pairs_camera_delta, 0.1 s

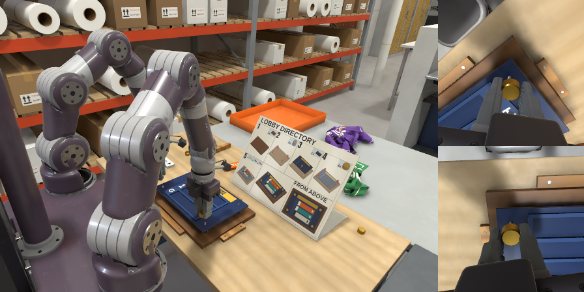R -49 201 919, -2 89 46, -76 -32 57, 24. L -217 104 1093, -2 88 47, 14 -46 87, 24. Base. Camera 714, 2 -88 -47

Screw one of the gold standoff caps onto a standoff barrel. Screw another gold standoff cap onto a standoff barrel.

R: position x=+1 y=+4 z=+3 grip=-24 | L: position x=+2 y=+4 z=+2 rotation rx=+0.0 ry=+0.1 rz=+0.0 grip=-24
